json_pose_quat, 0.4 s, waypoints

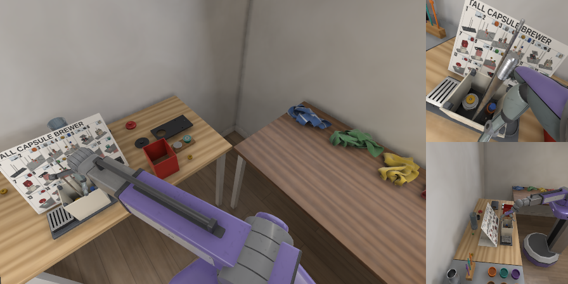R 669 342 162, -10 27 -96, 99 5 -9, 93, tips 12 -30 110, 22 124 105, 5 123 111, -12 127 104, -31 122 80. Base. Camera 22 130 894, 55 -36 -75, -55 -84 0
{"arm": {"position": [0.669, 0.342, 0.162], "rotation": [0.132, -0.686, -0.713, -0.063], "gripper": 0.093, "thumb": [0.012, -0.030, 0.110], "index": [0.022, 0.124, 0.105], "middle": [0.005, 0.123, 0.111], "ring": [-0.012, 0.127, 0.104], "little": [-0.031, 0.122, 0.080]}, "base": [0.000, 0.000, 0.000]}

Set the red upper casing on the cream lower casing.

{"arm": {"position": [0.667, 0.283, 0.182], "rotation": [0.123, -0.779, -0.609, -0.085], "thumb": [0.014, -0.032, 0.109], "index": [0.021, 0.125, 0.105], "middle": [0.004, 0.126, 0.108], "ring": [-0.012, 0.127, 0.105], "little": [-0.030, 0.120, 0.081]}}
